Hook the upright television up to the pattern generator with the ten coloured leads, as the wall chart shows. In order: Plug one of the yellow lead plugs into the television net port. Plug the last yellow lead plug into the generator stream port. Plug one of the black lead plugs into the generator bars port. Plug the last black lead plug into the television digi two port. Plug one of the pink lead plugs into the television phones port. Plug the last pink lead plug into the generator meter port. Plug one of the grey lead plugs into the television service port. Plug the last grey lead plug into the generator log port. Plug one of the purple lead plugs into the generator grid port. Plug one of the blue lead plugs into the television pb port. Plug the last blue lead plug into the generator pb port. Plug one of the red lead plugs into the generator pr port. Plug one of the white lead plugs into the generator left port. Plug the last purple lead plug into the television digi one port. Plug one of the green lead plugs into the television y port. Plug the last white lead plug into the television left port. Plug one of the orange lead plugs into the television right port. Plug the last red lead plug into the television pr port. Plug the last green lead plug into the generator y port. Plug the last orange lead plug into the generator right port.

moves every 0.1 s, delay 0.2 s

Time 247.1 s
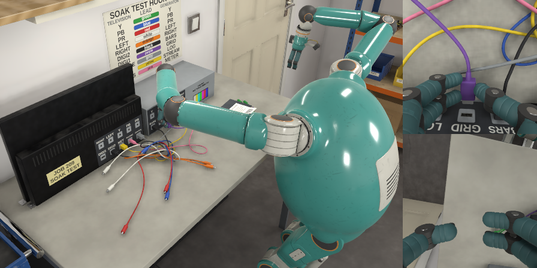C535 R599685646491600504459500409026t500478630i512521631m488521630e677634628 L463723587498600502437500423012t500513644i512483647m488484647e480661513

L495500505501501499500
L493500506501502498500
L493500505
L494500505
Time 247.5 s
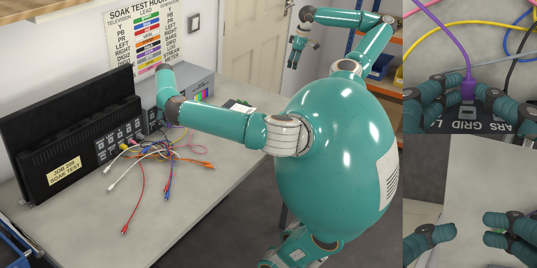C535 R599685646491600504459500409026t500478630i512521631m488521630e677634628 L461723588500600502436502423012t500513644i512483647m488484647e481662515

L495500505
L496501503
L497501503
L497500502
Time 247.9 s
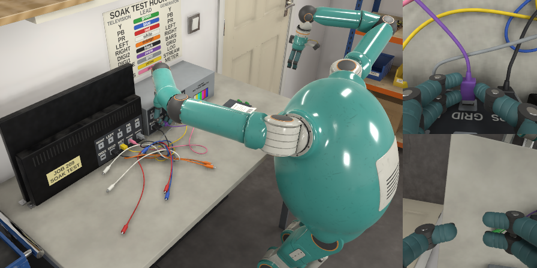C535 R599685646491600504459500409026t500478630i512521631m488521630e677634628 L459723590500600502435502424012t500513644i512483647m488484647e483662518

L497500502
L497501502
L497501502
hold
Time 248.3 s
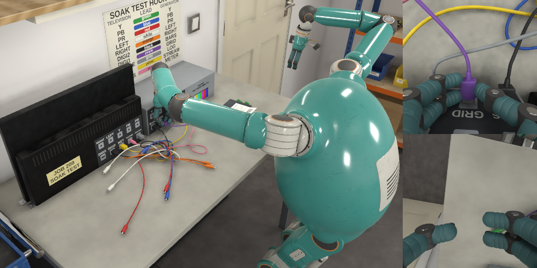C535 R599685646491600504459500409026t500478630i512521631m488521630e677634628 L459723590500600502435502424012t500513644i512483647m488484647e483662519

hold
L497501503t500484493i500515494m500515494
L495501504t500476487i500522490m500522490
L494501505t500475486i500523490
L493501505m500522490
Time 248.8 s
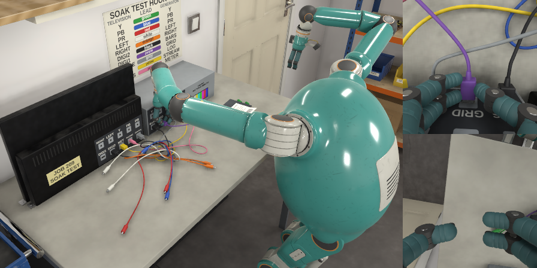C535 R599685646491600504459500409026t500478630i512521631m488521630e677634628 L458723591501600502435502424012t500513644i512484646m488484647e484662520

L492501506
L491501507
L490501508501500501500
L490501508
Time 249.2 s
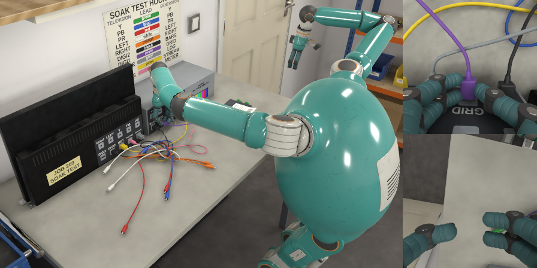C535 R599685646491599504459500409026t500478630i512521631m488521630e677634628 L458723591501600501435502424011t500513644i512484646m488484646e485662522

hold
hold
hold
L491501507
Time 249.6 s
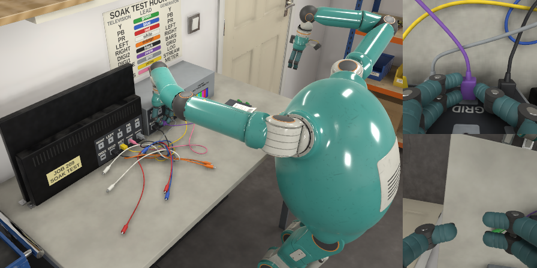C535 R599685645491599504459500409026t500478630i512521631m488521630e677634628 L457723591501600502434502425011t500513644i512484646m488485646e485662523

hold
L491501507
L492501507t500472484i500526488m500525488
L495500504t500470481i500528486m500527486
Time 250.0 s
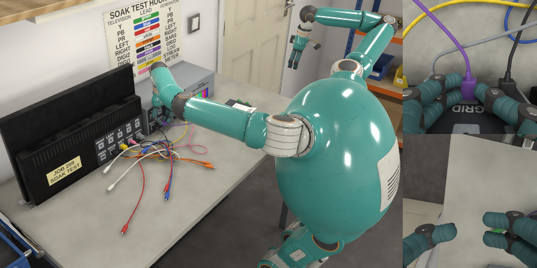C535 R599685645491599504459500409026t500478630i512521631m488521630e677634628 L457723591500600502433502425011t500513644i512484646m488485646e485662522

L499500501t500476487i500522491m500521491
L500500501t500491497i500508498m500507498
Lt500501500i500499500m500499500
Lt500502500i500498500m500498500
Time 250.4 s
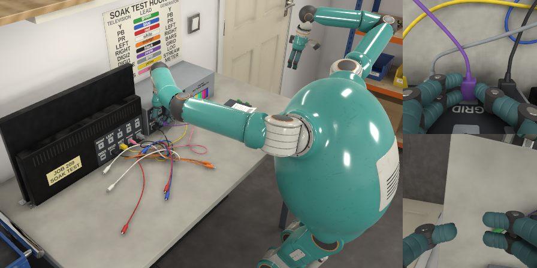C535 R599685646491600504459500409026t500478630i512521631m488521630e677634628 L457723591500600502434502425012t500513644i512484646m488484647e484662520

Lt500502500i500498500m500497500
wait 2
Lm500498500
L500500501
L502501499502499504500m500497500
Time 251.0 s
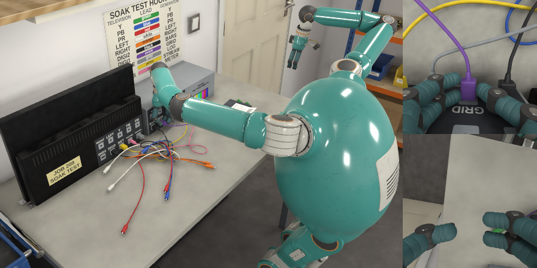C535 R599685646491600504459500409026t500478630i512521631m488521630e677634628 L458723591500600502435502424017t500516644i512481647m488483647e484662520

L505503497504499507500e488496481
L505503497503500505500
Lm500500499
Lm500501500
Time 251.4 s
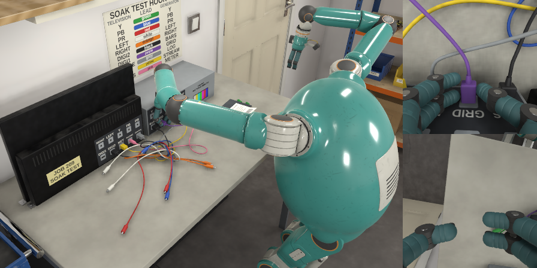C535 R599685646491600504459500409026t500478630i512521631m488521630e677634628 L459724590493600506435500424018t500516644i512481647m488480647e481661515

Lt500503501i500505500m500504500
hold
Li500506500m500505500
Li500506500m500505500
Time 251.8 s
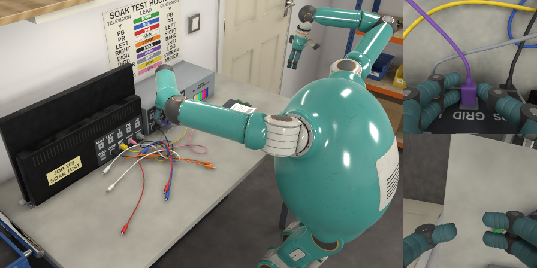C535 R599685646491600504459500409026t500478630i512521631m488521630e677634628 L459724590493600506435500424017t500518645i512484647m488483647e481661515

L500500500i500506500m500501500
Li500506500m500499500
Li500506499
Lt500492497i500507496m500508497
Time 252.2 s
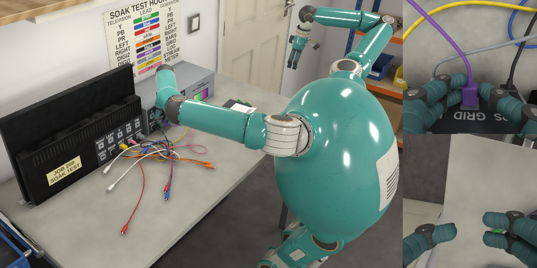C535 R599685646491600504459500409026t500478630i512521631m488521630e677634628 L459724591493600506435500424015t500519645i512490647m488484647e481661515

Lt500480491i500515492m500518493
Lt500475488i500519490m500522491
Lt500476488
L498500501
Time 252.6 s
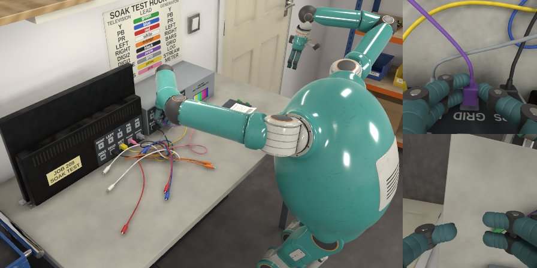C535 R599685646491600504459500409026t500478630i512521631m488521630e677634628 L459724590493600506435500424009t500516644i512492646m488487646e481661515

L496500503499500499500
L494499504t500475487i500520490m500521490
L493500505t500472485i500522488m500524489
L492500506t500469482i500525486m500526487
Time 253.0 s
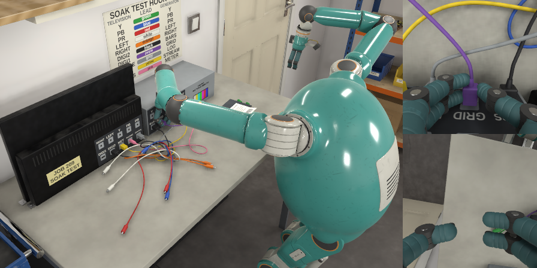C535 R599685646491599504459500409026t500478630i512521631m488521630e677634628 L459724591495600505435500424009t500515644i512492646m488487646e482661517

L492500506t500468481i500526485m500528486
hold
hold
L496500503
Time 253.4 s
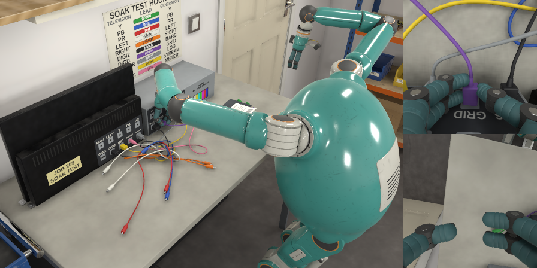C535 R599685646491599504459500409026t500478630i512521631m488521630e677634628 L459724591495600504435500424008t500515644i512492646m488487646e483662518

L500500500m500527486
L501500500t500476488i500517491m500519491
Lt500493497i500500498m500504498
Lt500505501i500488500m500493500
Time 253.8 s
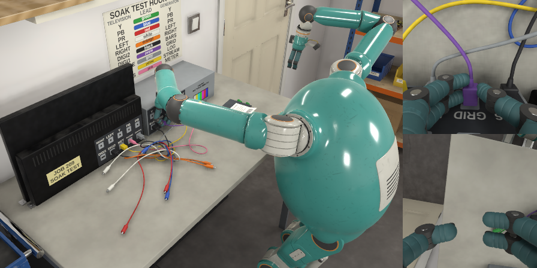C535 R599685646491600504459500409026t500478630i512521631m488521630e677634628 L459724591494600505435500424008t500515644i512492646m488487646e481661516

Lt500507502i500487501m500492501
Lt500508501i500487501m500492500
Lt500505501i500494501m500496501
Lt500501500i500498500
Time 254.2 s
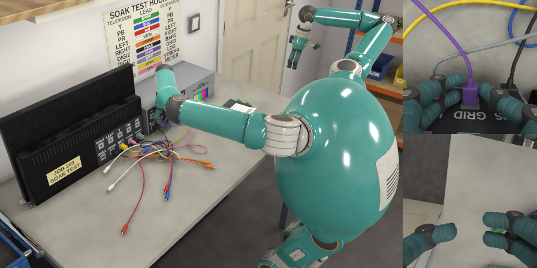C535 R599685646491600504459500409026t500478630i512521631m488521630e677634628 L459724591494600505435500424023t500521645i512480646m488481646e481661516

L501498500i500501500m500497501
L506490496m500496501
L511479492
L514470488m500499500
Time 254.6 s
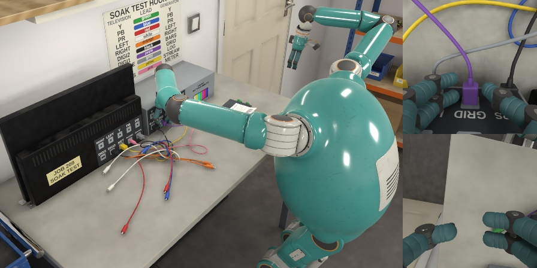C535 R599685646491600504459500409026t500478630i512521631m488521630e677634628 L460722590494600505435500424027t500523646i512479647m488479647e481661515

L516467486m500501500
L517467486
L516469487e496481487
L513474489e498483490
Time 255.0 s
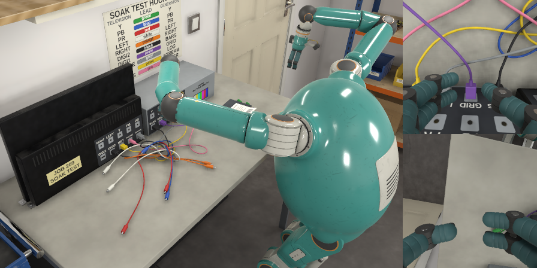C535 R599685646491600504459500409026t500478630i512521631m488521630e677634628 L466709585494600506435500424027t500523646i512479647m488478647e478654508

L510479492
L506489495
hold
hold
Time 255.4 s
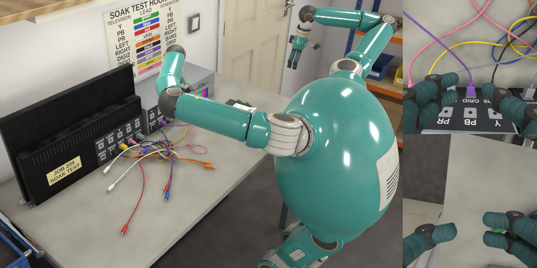C535 R599685646491600504459500409026t500478630i512521631m488521630e677634628 L471700581494600506435500424027t500523646i512479647m488478647e477648504

hold
Lt500502501i500497501m500498501
Lt500515504i500485504m500485503
Lt500534505i500469504m500466504
Lt500542501i500456500m500456500
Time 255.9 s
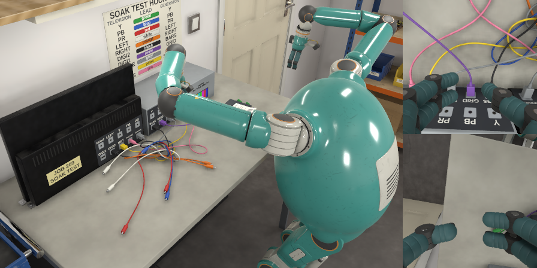C535 R599685646491600504459500409026t500478630i512521631m488521630e677634628 L471700581494600505435500424029t500524646i512478647m488477648e477648504

Lt500536496i500461496m500461496
Lt500523494m500477495
Lt500513496
hold
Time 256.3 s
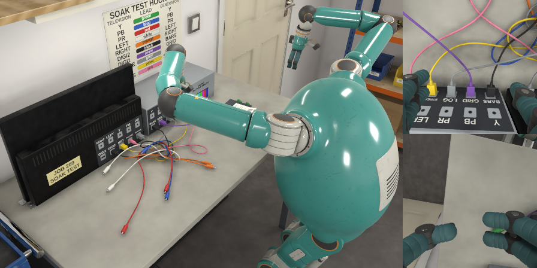C535 R599685646491600504459500409026t500478630i512521631m488521630e677634628 L471700581494600505435500424117t500567648i512433649m488432649e477649504

Lt500502500
Li500499500
L497500495500495499500t500490500i500509500m500508500
L492502485499485499500t500487500i500512500m500512500
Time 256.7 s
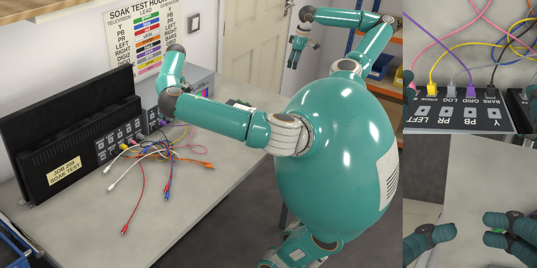C535 R599685646491600504459500409026t500478630i512521631m488521630e677634628 L471700581494600505435500424126t500576645i512427647m488427647e477649504

L487503476499475499500i500511500m500511500
L484504470499468498500t500492499i500511499m500510499
L483504468499464497500t500493500i500511500m500510500
L482504467499463497500t500494500i500511500m500511500e494498473
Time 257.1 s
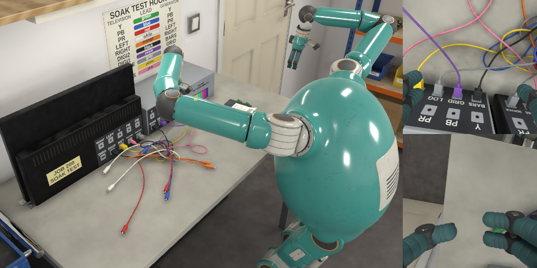C535 R599685646491600504459500409026t500478630i512521631m488521630e677634628 L467701574494600503457500410107t500563646i512439647m488439647e475649497

L483504467499463497500t500493500i500512500m500512500e496496472
L483504467500463497500t500493500i500512496m500511498
L482503467501463497500t500492500i500512492m500511493
L483506466500463497500t500492500i500513485m500512487
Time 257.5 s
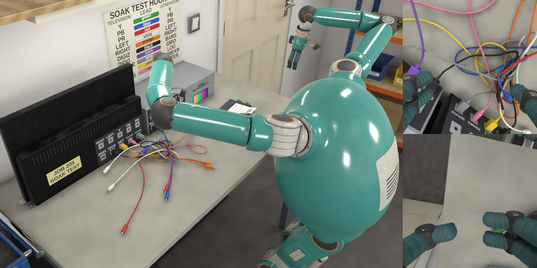C535 R599685646491600504459500409026t500478630i512521631m488521630e677634628 L460703560496600500510500401086t500555646i512453647m488452647e473648485

L483504468500463498500t500492497i500511487m500512486
L483503469501464498500t500491494i500510492m500511490
L485504471501471498500t500491490i500510497m500510495
L487503475500483499500t500488487i500506500m500510499e502497480
